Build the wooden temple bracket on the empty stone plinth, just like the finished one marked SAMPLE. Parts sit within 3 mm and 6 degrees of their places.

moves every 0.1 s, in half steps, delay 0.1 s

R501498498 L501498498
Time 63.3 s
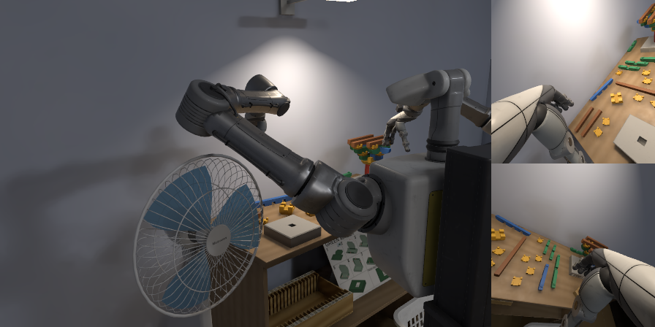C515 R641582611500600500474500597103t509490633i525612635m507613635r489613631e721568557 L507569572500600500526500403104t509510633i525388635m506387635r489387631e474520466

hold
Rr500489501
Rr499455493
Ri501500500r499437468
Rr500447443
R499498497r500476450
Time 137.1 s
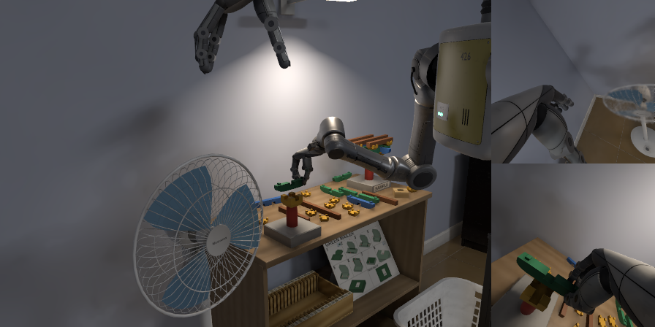C515 R546603583492600505443491582012t516536634i526565635m507565635r489547560e643594565 L499497406500600500600500498104t509510633i525388635m506387635r489387631e592448346

R505516498t502521492
R503516499t502521493
R503516499t502521493
R502514501t502521493
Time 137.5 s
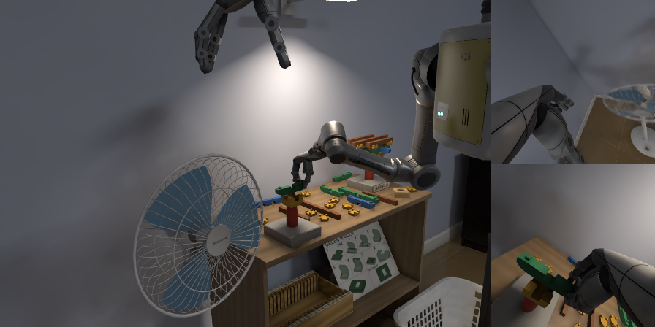C515 R546607583492599506442490581012t516536634i526565635m507565635r489547560e646594564 L499496406500600500600500498104t509510633i525388635m506387635r489387631e592448346

R502512501t502521492
R502512501t502521492
R503514499t502521492e504498502
R503516499t502521493
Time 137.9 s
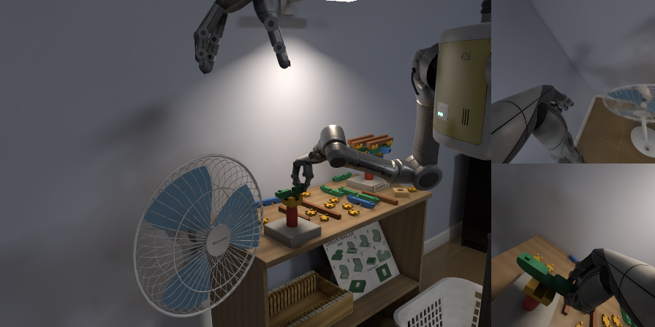C515 R546610583492599506443490581012t516536634i526565635m507565635r489547560e647594564 L499497406500600500600500498104t509510633i525388635m506387635r489387631e592448346

R502514501t502521493
R502508501t502521493
Rt502521492
R503500499500502500500t502521492
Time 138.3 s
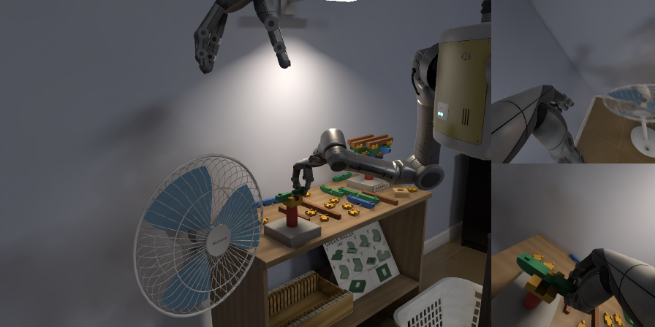C515 R546613583492599506442490581012t516536634i526565635m507565635r489547560e648594564 L499497406500600500600500498104t509510633i525388635m506387635r489387631e592448346

Rt502521492
Rt502521493
Rt501516495i499492498m499494498
Rt500505498i500497499m500498499
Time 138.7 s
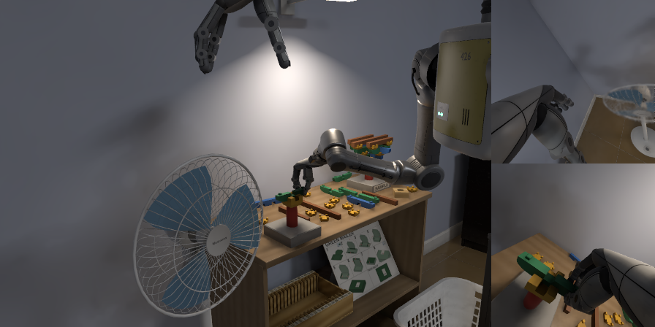C515 R546613583492599506443490582012t516536634i526565635m507565635r489547560e648594563 L499497406500600500600500498104t509510633i525388635m506387635r489387631e592448346

Rt500499500i500501500m500501500
hold
Ri500501500m500501500
Rt500500499i500501500m500501500
Rt500498500i500503500m500503500
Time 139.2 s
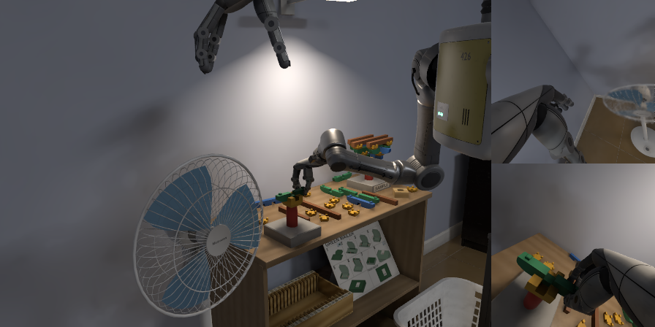C515 R546613582492599506443490582016t516534634i526567635m507567635r489547560e648594563 L499497406500600500600500498104t509510633i525388635m506387635r489387631e592448346

Rt499493500i500506500m500506500r500499503
Rr500497506
Rt499496500r500497507
Rr500498507
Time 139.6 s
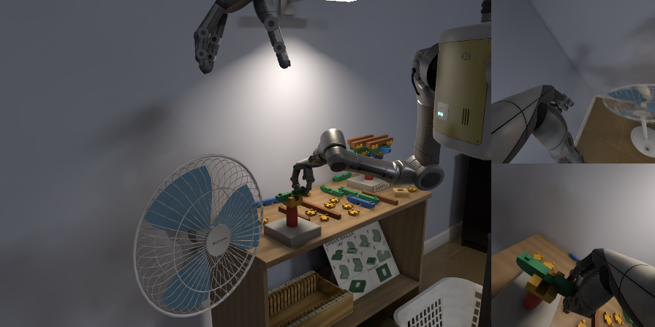C515 R546613582492599506443490582027t515529634i526572635m507572635r489545563e648594563 L499497406500600500600500498104t509510633i525388635m506387635r489387631e592448346

Rr500499505
R502496501
R502486501
R504476502r500500501
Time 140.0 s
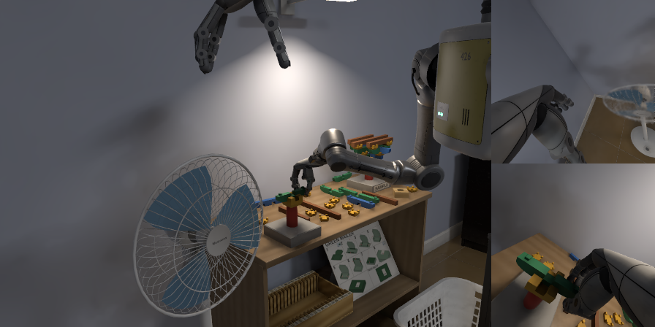C515 R546613583492599506443490582029t515528634i526573635m507573635r489543570e648594563 L499497406500600500600500498104t509510633i525388635m506387635r489387631e592448346

R512466508498504499500
R521464520498512499500
R537474537498522499500
R551488550498532499500e513500497
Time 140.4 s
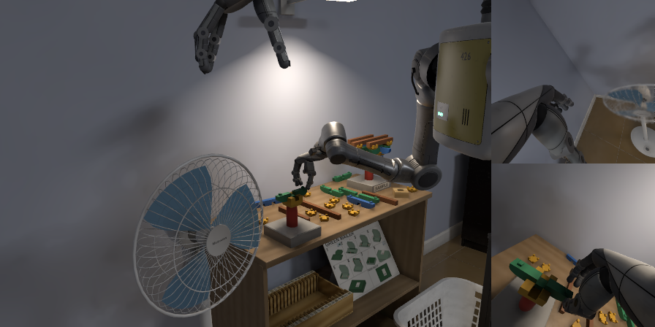C515 R548606584492600506446491584029t515528634i526573635m507573635r489543571e646594564 L499497406500600500600500498104t509510633i525388635m506387635r489387631e592448346

R558502558496538498500e516500495
R555508564496538498500e513500493
R554516565496538498500e511502492
R553522567496538498500e508502493
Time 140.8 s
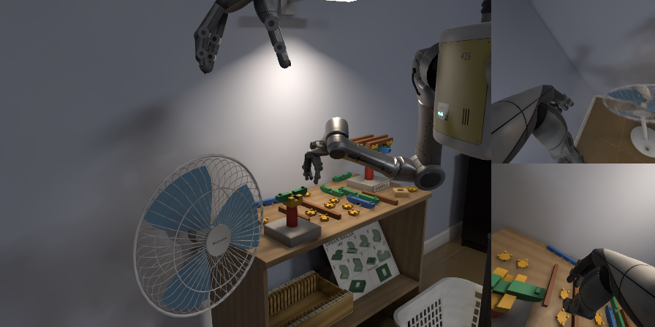C515 R559606596494600505469494595029t515528634i526573635m507573635r489543571e650594563 L499496406500600500600500498104t509510633i525388635m506387635r489387631e592448346

R553524567496540498500e506502492
R553526567498540499500e503502495
R554530565499538497500e504502496
R555534564499538497500e502502496
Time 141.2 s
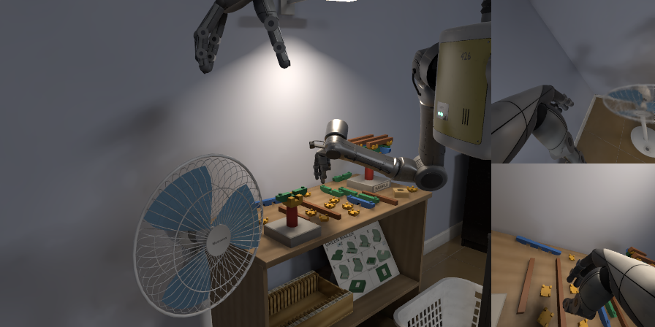C515 R570611610496600503496497600029t515528634i526573635m507573635r489543571e652594561 L499497406500600500600500498104t509510633i525388635m506387635r489387631e592448346

R556536562499538497500e500500496
R558536558499538497500e497502496
R559536557499538497500e496502498
R559538557501540498500e495502502
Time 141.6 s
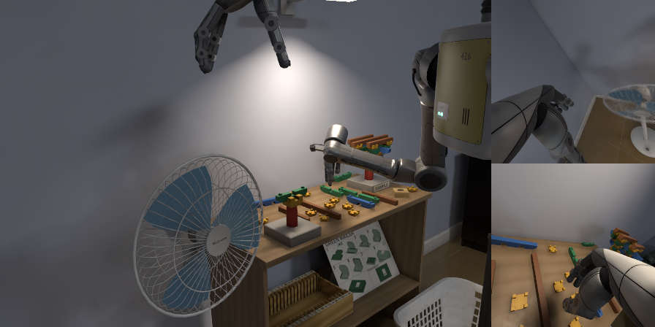C515 R582619623498600502524499597029t515528634i526573635m507573635r489543571e652595560 L499496406500600500600500498104t509510633i525388635m506387635r489387631e592448346

R558538554501540498500
R559536552500538500500
R559536552500538500500
R557534551499538497500
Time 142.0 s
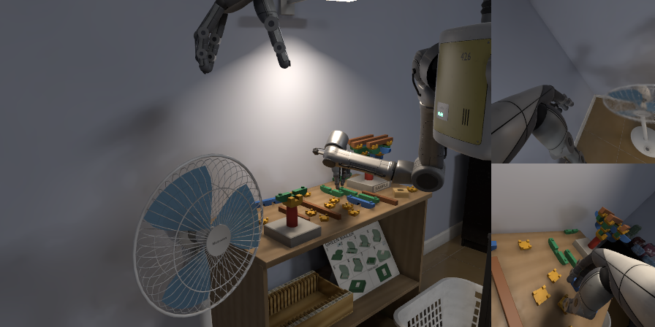C515 R594627635499600501550500586029t515528634i526573635m507573635r489543571e651595561 L499497406500600500600500498104t509510633i525388635m506387635r489387631e592448346

R555532550499538497500
R551532546500536500500
R545530540500532500500
R537526532501526498500
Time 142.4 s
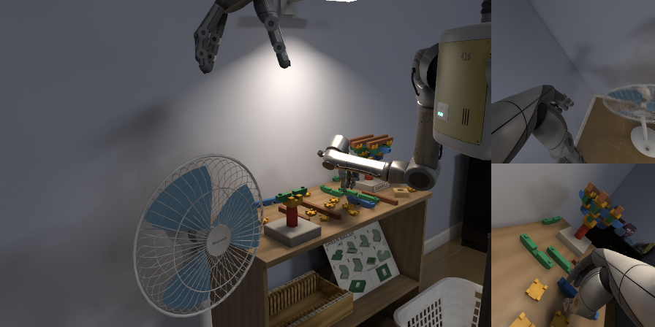C515 R605634645500600500572500569029t515528634i526573635m507573635r489543571e647595563 L499496406500600500600500498104t509510633i525388635m506387635r489387631e592448346

R525522522501520498500
R518518513500514500500e494496513
hold
hold
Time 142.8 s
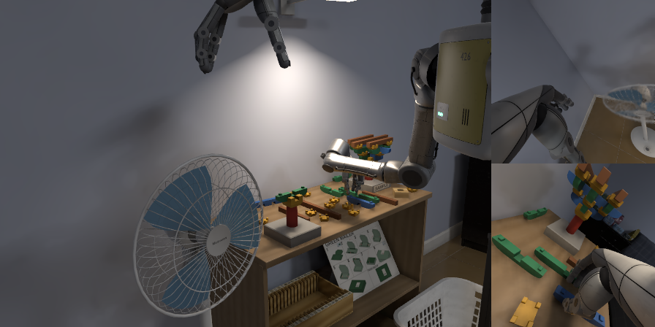C515 R611640651500600499582500557029t515528634i526573635m507573635r489543571e644594566 L499497407500600500600500498104t509510633i525388635m506387635r489387631e592449346

R501498498
hold
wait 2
R500506500
R500514500502500501500
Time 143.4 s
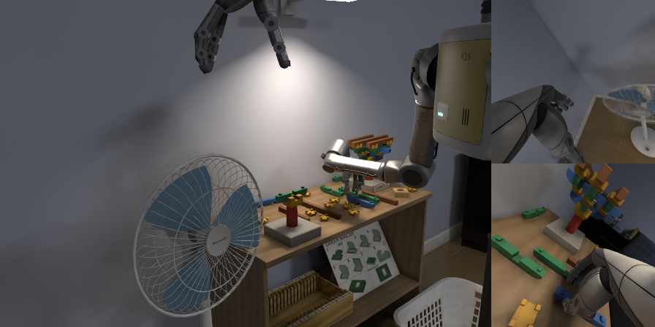C515 R611640651500600500582500557029t515528634i526573635m507573635r489543571e644594567 L499496406500600500600500498104t509510633i525388635m506387635r489387631e592449346

R500520500
R500522500
R501524498
R503524499
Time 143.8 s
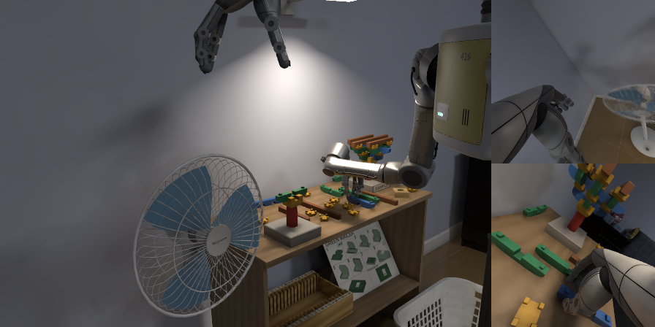C515 R611644651500600500582500557029t515528634i526573635m507573635r489543571e643594566 L499496406500600500600500498104t509510633i525388635m506387635r489387631e592449346

R503516499
R501510498
R500504500
hold
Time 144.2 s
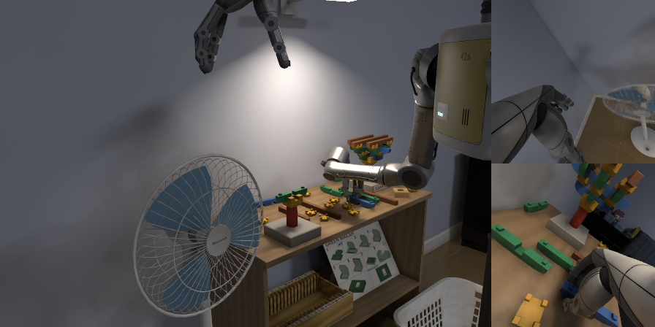C515 R611648651500600500582500557029t515528634i526573635m507573635r489543571e643594566 L499496407500600500600500498104t509510633i525388635m506387635r489387631e592449346

hold
hold
Rt501503500i499496500m500497500
Rt501505500i499495500m500495500
Ri500495500m500495500
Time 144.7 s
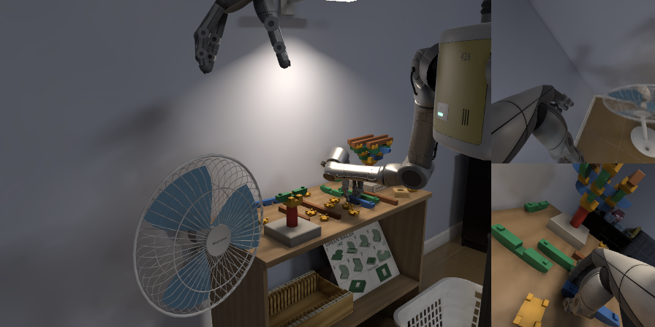C515 R611648651500600500582500557026t515529634i526571636m507572635r489543571e643594566 L499496406500600500600500498104t509510633i525388635m506387635r489387631e592449346

Rt501504500i500495500m500495500
Rt501504500i500495500m500495500
Ri500494500m500495500
Rt500499500i500499500m500498500
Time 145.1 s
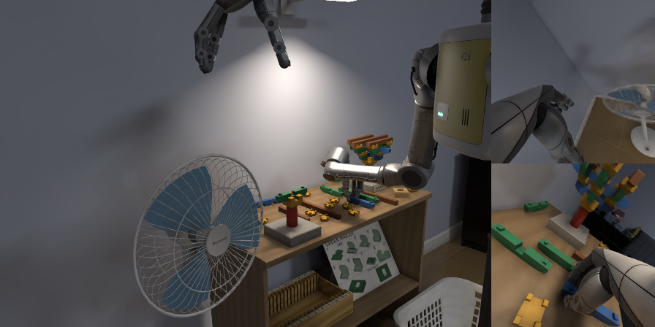C515 R611648651500600500582500557016t516534634i526565636m507566636r489543571e643594566 L499496406500600500600500498104t509510633i525388635m506387635r489387631e592449346

Rt501508498i499496498m500497498r500500499
Rt502517495i499493497m499494497r500500497
Rt502523492i498490496m499491495
R501490498t502521493m499491496r500500497
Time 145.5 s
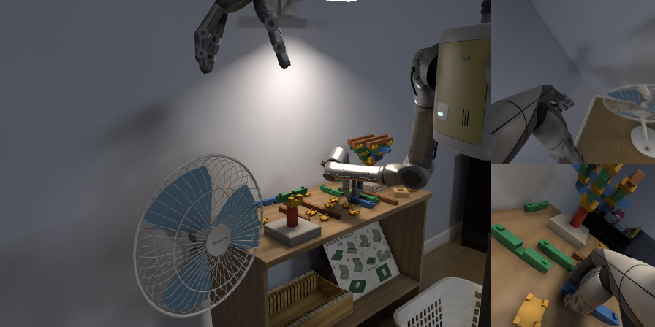C515 R611648651500600500582500557013t516535634i526564635m507565635r489543569e643594566 L499497406500600500600500498104t509510633i525388635m506387635r489387631e592449346

R503472499t502521493i498489497m500490496r500500497
R503462499t502520493r500500497
R503464499t502520493r500500497
R501474498t502520493i498489496r500501497
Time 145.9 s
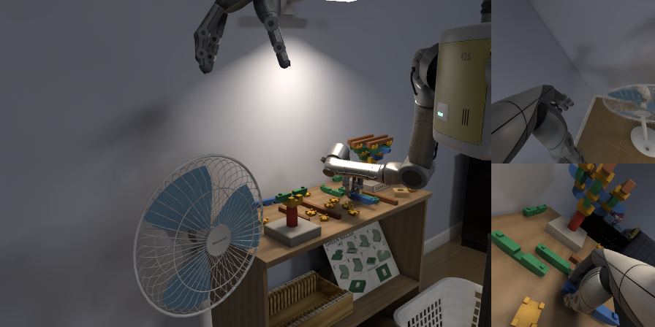C515 R611643651500600501582500557012t516535634i526564636m507565635r489543566e643594566 L499496407500600500600500498104t509510633i525388635m506387635r489387631e592449346

Rt502521493r500501497
Rt502521493r500501497
Rt502521493r500501498
Rt502521493
Rt502521493r500502499
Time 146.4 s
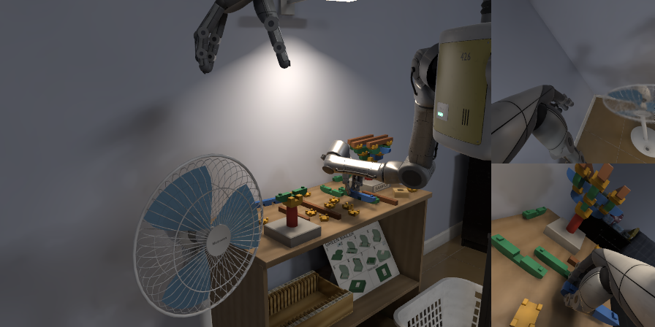C515 R611641651500600500582500557012t516535634i525564636m508564635r489545561e643594566 L499496407500600500600500498104t509510633i525388635m506387635r489387631e592449346

Rt502521493
Rt502521493
Rt502521493
R499494497500498500500t502521493
R492486494500492500500t502521493
R486478488500484500500t502521493
R478472482500476500500t502521493
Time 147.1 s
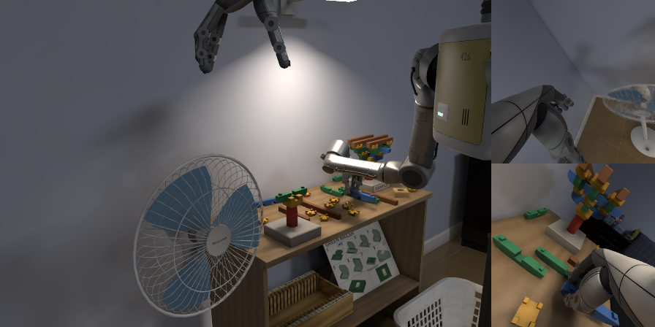C515 R610640651500600500581500559012t516535634i525564636m508564635r489547561e644594566 L499496407500600500600500498104t509510633i525388635m506387635r489387631e592449346

R473468478500470500500t502521493e524498496
R468464475500464500500t502521493e528496498
R463462475498462499500t502521493e525496499
R462462474498462499500t502521493e521496502
